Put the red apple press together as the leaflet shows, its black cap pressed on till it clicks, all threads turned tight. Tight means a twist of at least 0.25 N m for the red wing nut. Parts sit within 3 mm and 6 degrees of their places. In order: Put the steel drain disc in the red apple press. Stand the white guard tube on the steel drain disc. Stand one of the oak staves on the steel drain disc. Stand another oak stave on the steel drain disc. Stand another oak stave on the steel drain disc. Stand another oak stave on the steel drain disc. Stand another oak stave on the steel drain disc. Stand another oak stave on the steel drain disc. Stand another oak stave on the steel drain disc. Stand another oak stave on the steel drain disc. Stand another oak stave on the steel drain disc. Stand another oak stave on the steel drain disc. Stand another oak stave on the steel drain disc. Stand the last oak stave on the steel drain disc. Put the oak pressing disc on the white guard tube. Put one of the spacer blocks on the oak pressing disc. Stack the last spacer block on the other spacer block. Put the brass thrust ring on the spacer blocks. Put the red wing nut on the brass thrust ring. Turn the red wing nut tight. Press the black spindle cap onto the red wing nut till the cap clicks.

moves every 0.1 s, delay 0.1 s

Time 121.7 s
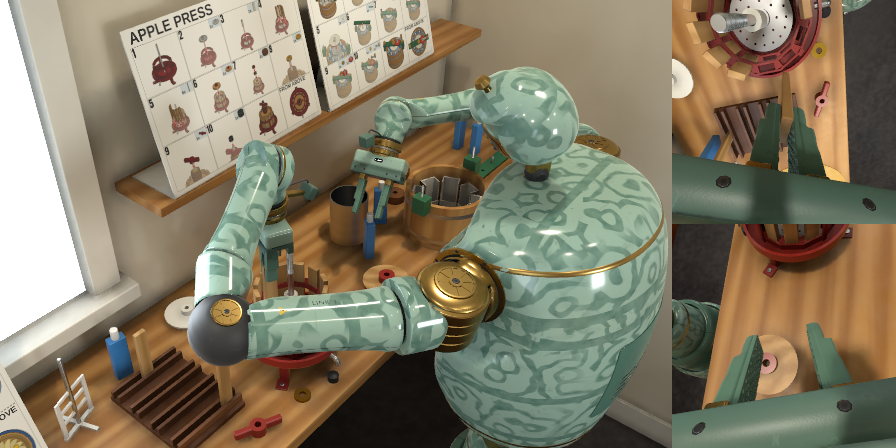C536 R520720555473575440409499541040e606678603 L482699483499600499540500408009e467661416

L522511506500504499500
L510521503
L503524501
L501516500
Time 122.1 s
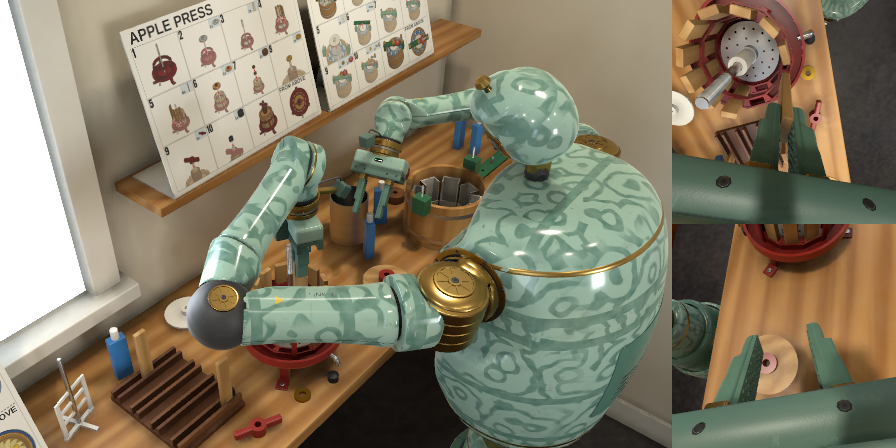C536 R520720555472575440409499541040e606678603 L490704485500600499536499407009e466665418

L501506500
hold
hold
L500504499
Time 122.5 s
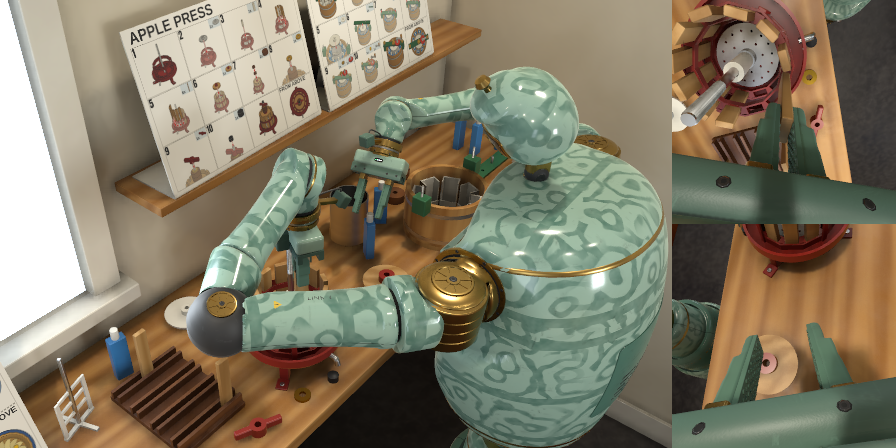C536 R520720555472575440409499541040e606678603 L490707486500600499535499407009e466666418

L500508499
L500510499
L500509499
L500506499
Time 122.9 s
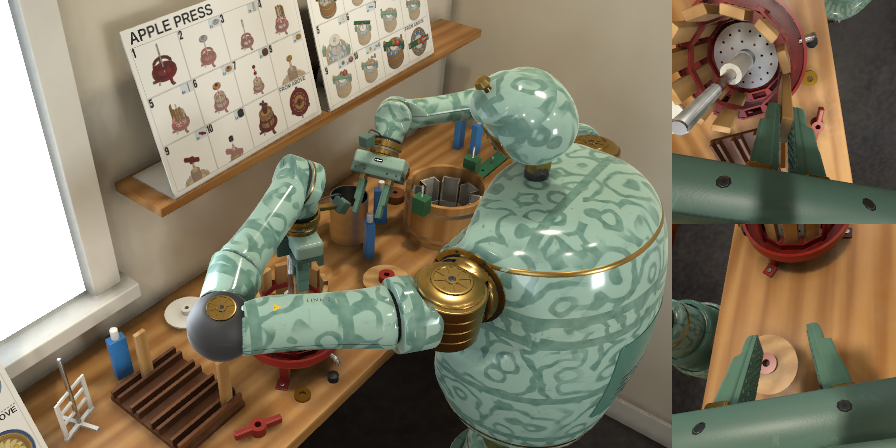C536 R520720555472575440409499541040e606678603 L490710485500600499535499407009e466667418

hold
hold
hold
L500514500
L500529500
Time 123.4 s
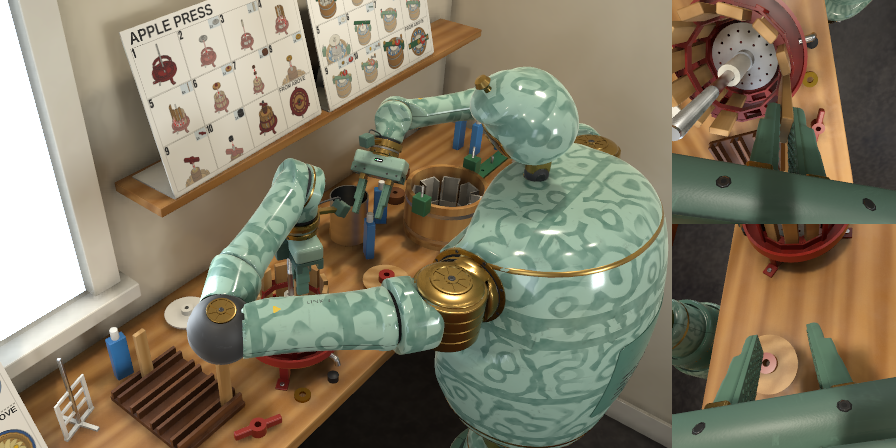C536 R520720555472575440409499541040e606678603 L490712485500600500535499407009e466668417

L500534500
L500529500
L500523500
L500518500
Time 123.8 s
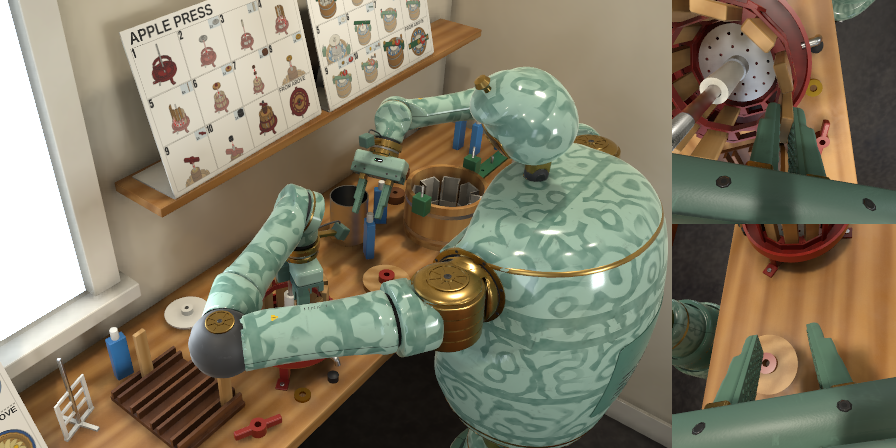C536 R520720555472575440409499541040e606678603 L490725485500600499535499406009e466674417

L500511500
hold
hold
L500501500500500500519
hold
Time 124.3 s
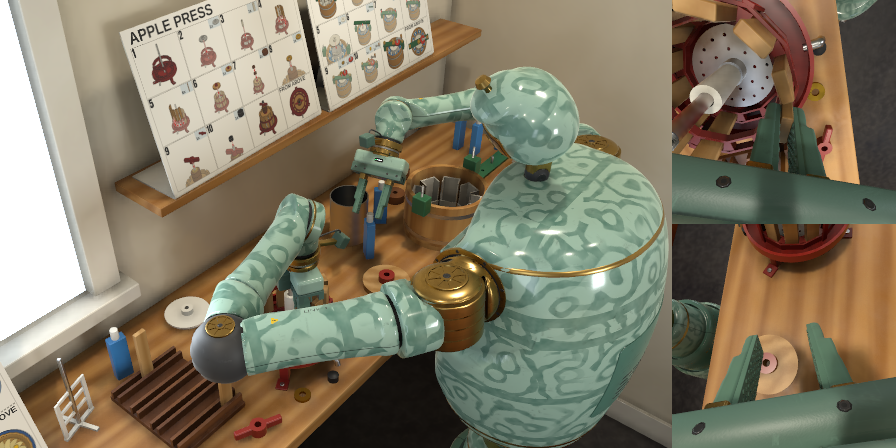C536 R521720555472575440409499541040e606678603 L490728485500600499535499406009e467677417

hold
hold
hold
hold
L500486499
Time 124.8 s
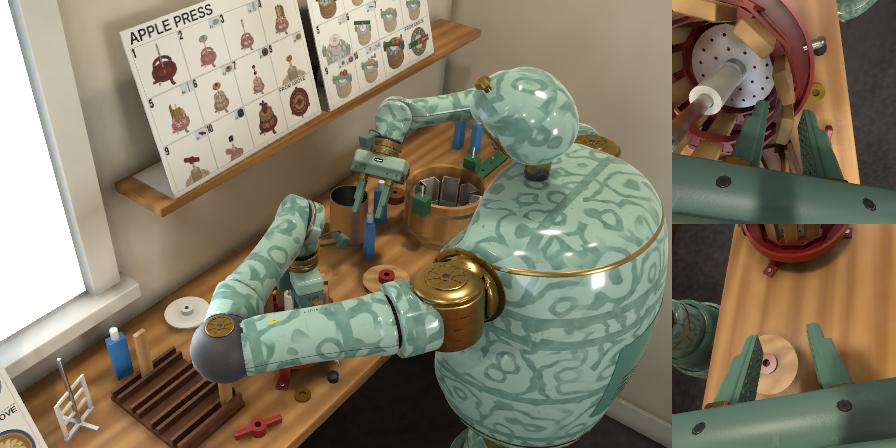C536 R520720555472575440409499541040e606678603 L490729485500600499535499406028e466677417

L500474499
L497472499500499500500
L490478499500498500500
L474488498500495500500
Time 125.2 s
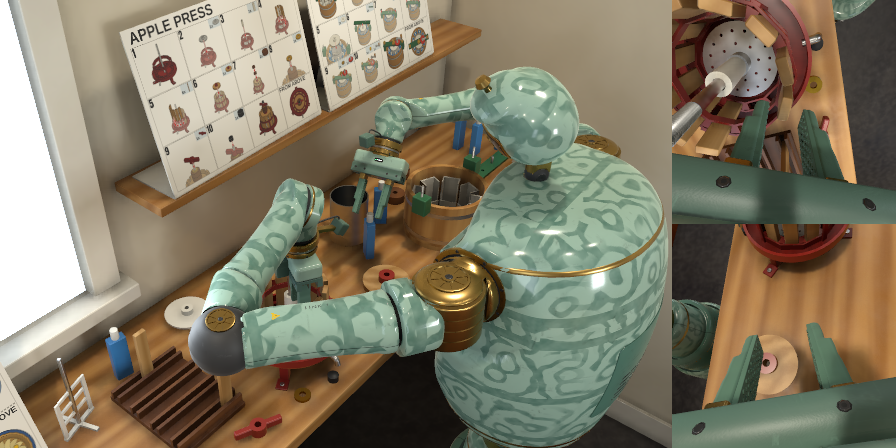C536 R521719555472575440409499541040e606678603 L489720485500600500536500407028e466673416

L460497496500492500500
L449503495500490500500
L442504495500488500500
L438504495500487500500
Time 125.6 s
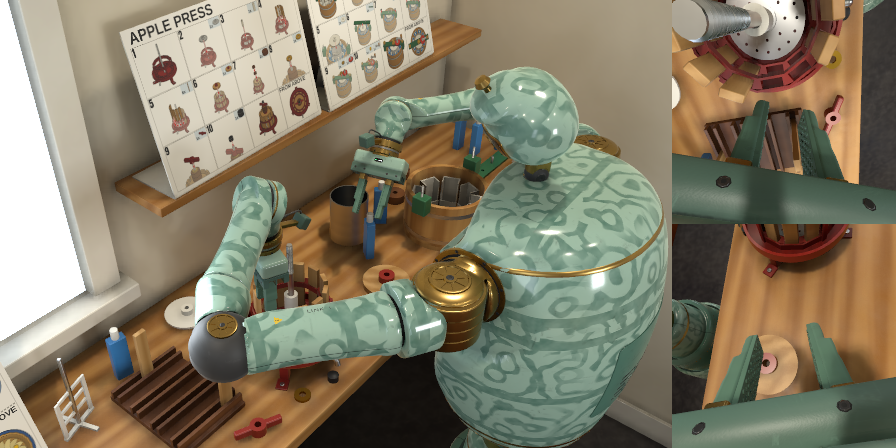C536 R520720555472575440409499541040e606678603 L471719484501600500547499412028e467671412

L437504494500487501500
L437504494500487501500
L437504494500487501500
L438504494500487501500
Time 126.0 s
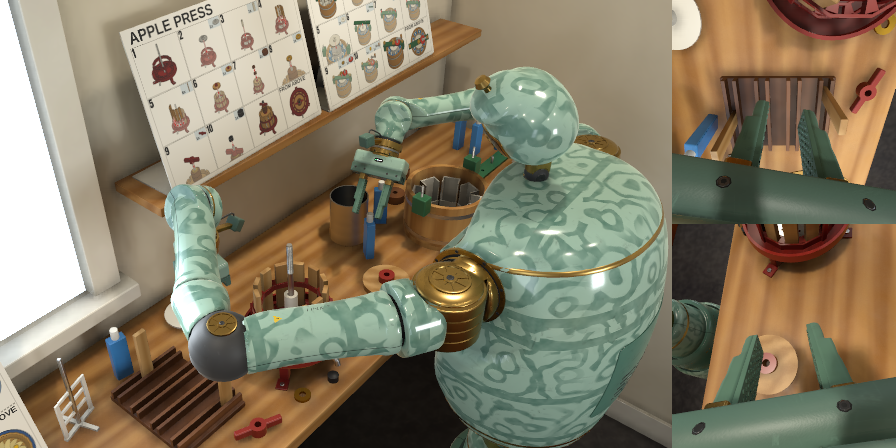C536 R520720555472575440409499541040e606678603 L445721482502600500563499422028e467671412

L439504495500488501500
L447505495500490501500
L457508496500491502500
L473514498500494502500
